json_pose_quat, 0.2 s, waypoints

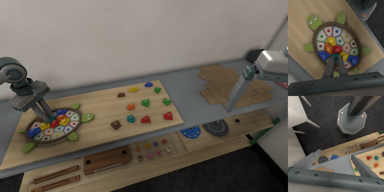R 439 -241 263, 0 0 -100, 0 100 0, 128. L 423 527 46, 0 0 -100, -100 8 0, 15. Base. Camera 134 17 568, 69 14 -71, 20 -98 0
{"right": {"position": [0.439, -0.241, 0.263], "rotation": [0.001, 0.000, -1.000, 0.001], "gripper": 0.128}, "left": {"position": [0.423, 0.527, 0.046], "rotation": [0.001, 0.679, -0.734, -0.002], "gripper": 0.015}, "base": [0.000, 0.000, 0.000]}

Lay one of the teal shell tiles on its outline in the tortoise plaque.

{"right": {"rotation": [0.001, 0.000, -1.000, 0.000]}, "left": {"position": [0.423, 0.528, 0.042], "gripper": 0.000}}
